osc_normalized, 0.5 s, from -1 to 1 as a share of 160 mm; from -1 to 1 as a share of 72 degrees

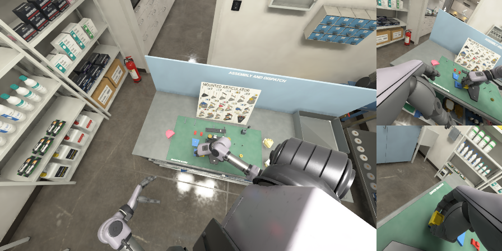R 243 -236 67, 0 0 -100, 72 70 0, 26, tips 15 26 124, 22 67 125, 5 67 125, -12 43 55, -28 40 51. L 298 94 244, -50 -67 -55, -86 47 21, 96, tips 15 12 123, 26 -105 124, 5 -106 125, -16 -106 122, -40 -102 103. Base. Head -48 66. Camera 200 -44 962, 27 -30 -91, -74 -67 0

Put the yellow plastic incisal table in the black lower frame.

[-0.496, -0.177, -0.033, 0.000, 0.001, -0.145, 0.77, 0.000, 0.000, 0.000, 0.000, 0.000, 0.000, 0.000, 0.000, 0.000, 0.000, 0.000, 0.000, 0.000, 0.000, 0.000, 0.000, 0.000, 0.000, 0.000, 0.000, 0.000, -1.00, 0.000, 0.000, 0.000, 0.000, 0.000, 0.000, 0.000, 0.000, 0.000, 0.000, 0.000, 0.000, 0.000, 0.000, 0.000, 0.000, 0.000, 0.000, 0.000, 0.000]
